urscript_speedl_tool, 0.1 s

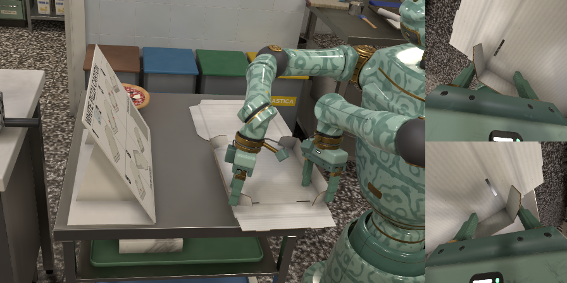R 127 703 943, -13 98 -15, -11 -17 -98, 83. L 343 705 986, -1 98 -19, -47 16 87, 80. Base. Camera 1578, 5 51 86, 99 -10 0

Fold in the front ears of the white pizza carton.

speedl(in_tool([0.036, -0.040, 0.001, -0.13, 0.15, -0.74]), a=5) # right
rq_move(82) # right
speedl(in_tool([0.029, 0.045, 0.005, -0.03, 0.19, 0.80]), a=5) # left
rq_move(83) # left
set_base([0.000, 0.000, 0.00])
